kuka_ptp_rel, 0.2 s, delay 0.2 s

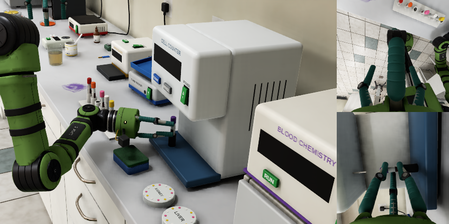R joints -19 15 3 115 -73 -83 -35, 326 -506 89, 18 -98 -3, -46 -6 -89, 26. L joints 111 2 -89 71 -70 98 -109, 468 -57 307, 0 0 -100, 0 -100 0, 102. Torso joints 804. Camera -713 -795 644, 87 25 -43, 29 -96 4

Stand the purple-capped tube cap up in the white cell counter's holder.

R: PTP_REL {A1 -0.29, A2 -1.01, A3 -1.26, A4 1.47, A5 -1.43, A6 -1.04, A7 -0.90}
R: GRIP(31.2)
L: PTP_REL {A1 0.00, A2 0.19, A3 0.02, A4 0.21, A5 0.01, A6 -0.03, A7 0.03}
